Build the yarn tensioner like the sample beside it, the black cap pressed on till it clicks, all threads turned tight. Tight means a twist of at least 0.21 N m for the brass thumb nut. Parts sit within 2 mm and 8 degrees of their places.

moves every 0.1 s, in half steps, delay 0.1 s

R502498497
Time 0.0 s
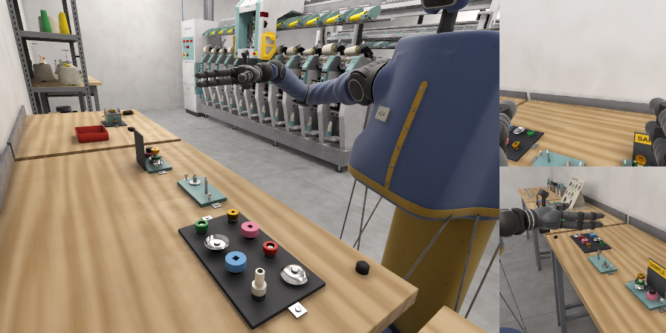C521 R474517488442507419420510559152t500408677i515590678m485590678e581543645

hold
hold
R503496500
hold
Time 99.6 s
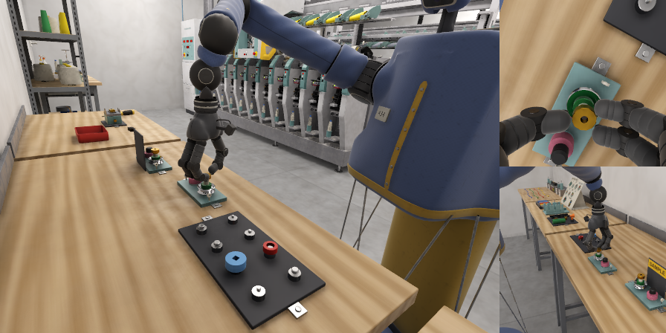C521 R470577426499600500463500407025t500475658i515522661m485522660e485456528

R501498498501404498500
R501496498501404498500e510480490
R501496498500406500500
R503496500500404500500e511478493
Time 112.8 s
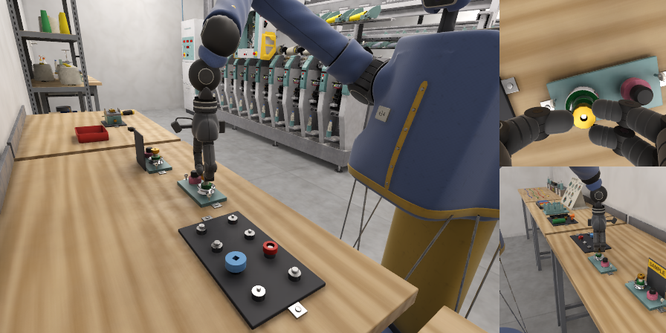C521 R470577425500600500480500598017t500479658i515519660m485518660e492440521

R501500498502594501500
R500500500500594500500t500507497m500494497e483530512
R502500501500596500500
R502500501500594500500t500508497i500493496m500493497
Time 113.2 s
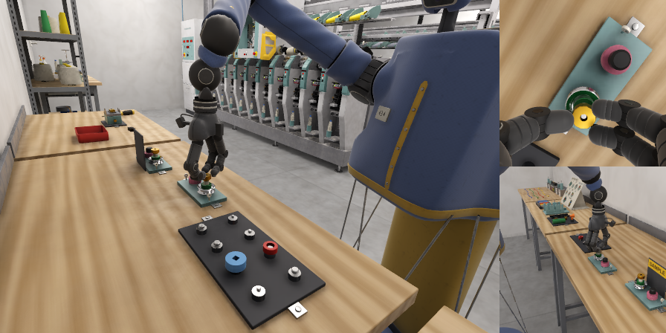C521 R470577425500600500558500582016t500479658i515519660m485518660e489447524

R502500501500594500500e487528510
R502500501502594501500t500509496i500492495m500492496
R503500502502594501500
R503500502500594500500e487528510
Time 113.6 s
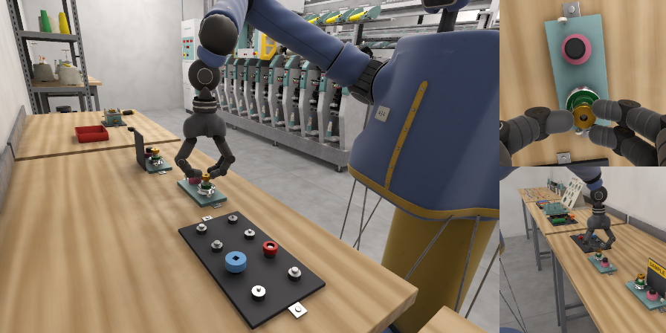C521 R470577425499600500597501523016t500479658i515519660m485517660e486453526

R503500502500594500500t500510495i500491495m500491496
R504500501500594500500
R504500501500594500500e489526507
R504500501500594500500t500512494i500489494m500490495
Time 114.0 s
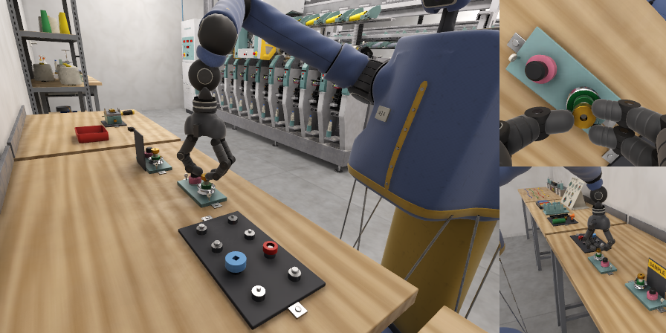C521 R470577425499600500588500453016t500479658i515519660m485517660e484458528

R504500501500594500500e490524503
R504500501500594500500
R506500499500594500500
R506500499500594500500t500513493i500488493m500489494e490524503
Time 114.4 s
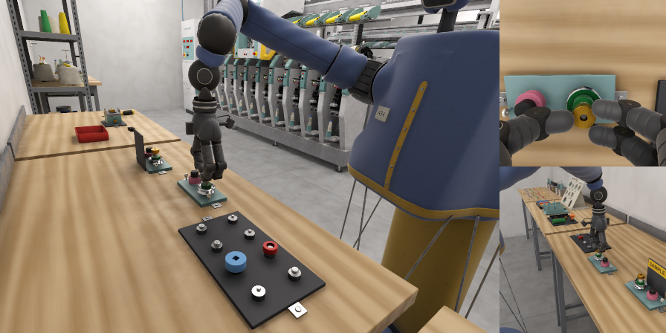C521 R470577426499600500534500406016t500479658i515519660m485518660e482463530

R506500499500594500500
R506500499500594500500
R506500499500592500500t500514492i500486492m500487493e493522502
R507500498500584500500e501498496
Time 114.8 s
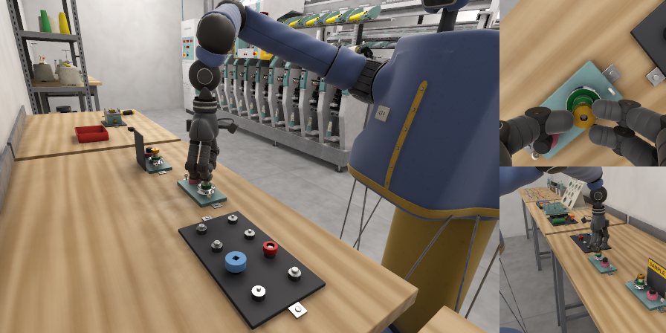C521 R470578426500600500463500407016t500479658i515519660m485518660e480467531

R505500496500568500500t500515492e510470490
R504500498500542500500e512468491
R504500498500516500500
hold
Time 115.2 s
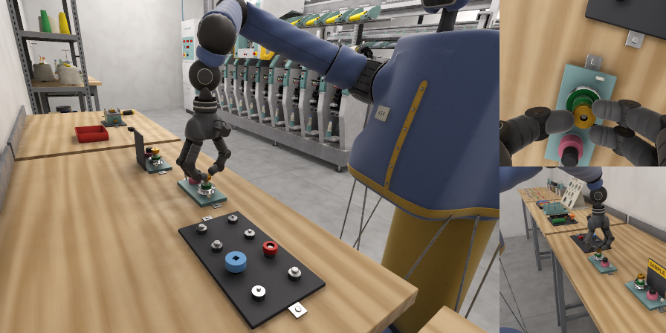C521 R470578426500600500428500431016t500480658i515519660m485518660e482461529

hold
R501498498500500500500
hold
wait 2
R504500498502488501500t500512494i500488494m500489495e506482495
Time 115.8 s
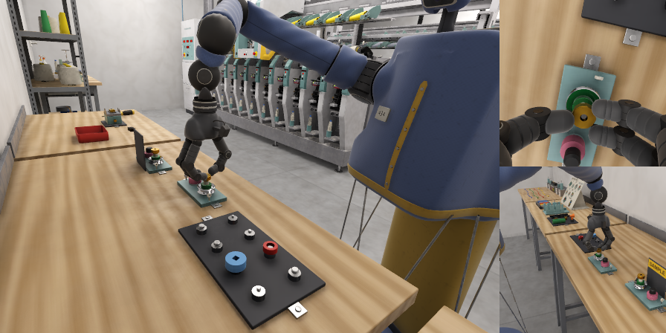C521 R470578426500600500427500432016t500479659i515519660m485517660e482461529

R504500498502476501500t500505498i500495498m500496498e514464485
R504500498500458500500t500499500i500501500m500501500e513468490
R504500498500438500500t500498500i500502500m500502500e502496501
R504502498500420500500t500496500i500504500m500504500
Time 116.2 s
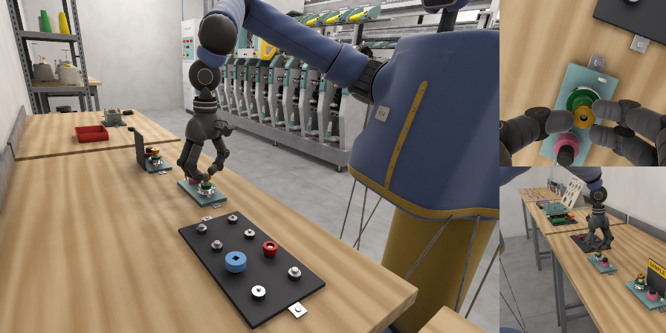C521 R470577426500600500446500416017t500479658i515519660m485518661e485455527

R504500498500410500500t500496500
R504498498500404500500m500503500e509482492
R504496498501404498500m500502500
R501496498500406500500t500501500e510478490
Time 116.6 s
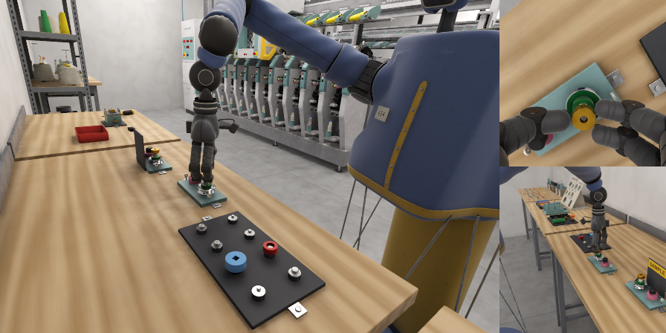C521 R470578426500600500512500401024t500475658i515523660m485522660e486452526

R500498497500404500500t500501500
R501498498500404500500
R501496498500404500500e511478489
R503496500500406500500
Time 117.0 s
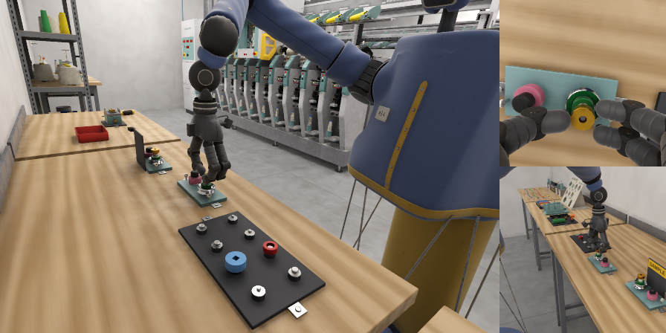C521 R470578426499600500576500435024t500476658i515523660m485522660e489446524

R504498498500406500500e513478487
R501498498500406500500
R501496498500404500500e512478484
R502498497500404500500
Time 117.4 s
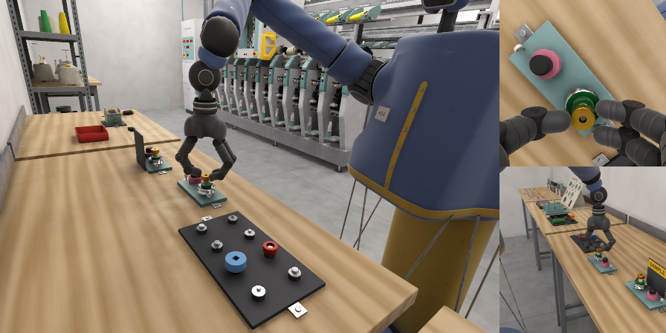C521 R470578425499600500600501501024t500476658i515523660m485522660e492441521

R505498496500404500500e514478483
R503498500500406500500
R501496498500404500500e515476484
R504498498500404500500
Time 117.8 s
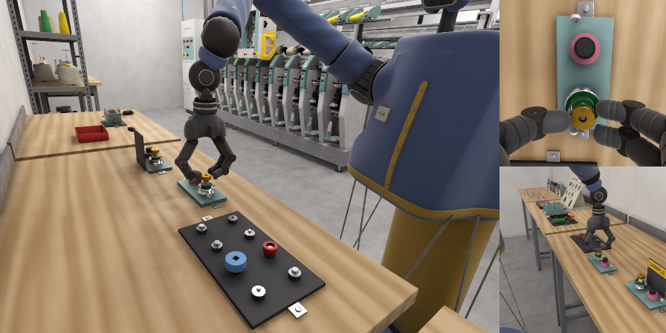C521 R470578425500600500573500568024t500476658i515523660m485522660e496435517

R504496498500406500500
R503496500500406500500e516478479
R503498500500412500500
R502496497500426500500e494510505
